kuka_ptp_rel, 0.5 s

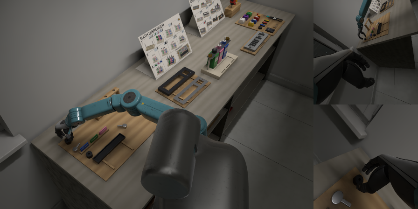R joints 90 31 -108 49 -109 39 -133, 701 -329 52, 0 0 -100, 98 -20 0, 41, tips 15 19 124, 24 75 126, 7 75 125. L joints 96 50 -82 77 113 -70 -46, 568 252 224, 0 0 -100, -35 94 0, 35, tips 15 -22 124, 24 -72 126, 6 -72 125. Torso joints 291. Base. Camera 68 370 1139, 15 -68 -72, -97 -23 1

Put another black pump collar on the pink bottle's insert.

R: PTP_REL {A1 -2.95, A2 -1.88, A3 0.19, A4 -3.99, A5 0.35, A6 -2.55, A7 -1.05}
R: GRIP(41.0)
L: PTP_REL {A1 0.01, A2 0.03, A3 0.00, A4 0.05, A5 0.00, A6 0.01, A7 0.02}
L: GRIP(34.9)
